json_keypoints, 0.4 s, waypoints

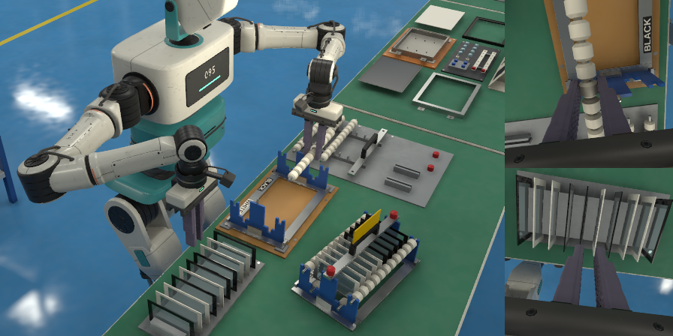R 339 -355 174, 0 0 -100, 0 -100 0, 15. L 407 131 148, 0 0 -100, -100 0 0, 23. Base. Camera 937 -1163 1116, -39 70 -60, 86 51 3
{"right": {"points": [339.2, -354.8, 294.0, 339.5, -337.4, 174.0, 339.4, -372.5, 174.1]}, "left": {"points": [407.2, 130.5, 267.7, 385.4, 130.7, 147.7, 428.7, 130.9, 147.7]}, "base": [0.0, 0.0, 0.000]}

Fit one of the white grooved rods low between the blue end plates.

{"right": {"points": [339.0, -355.0, 294.0, 339.3, -337.4, 174.0, 339.3, -372.6, 174.0]}, "left": {"points": [405.5, 43.1, 251.2, 395.6, 42.6, 131.2, 415.6, 42.7, 131.2]}, "base": [-0.1, 0.0, 0.000]}
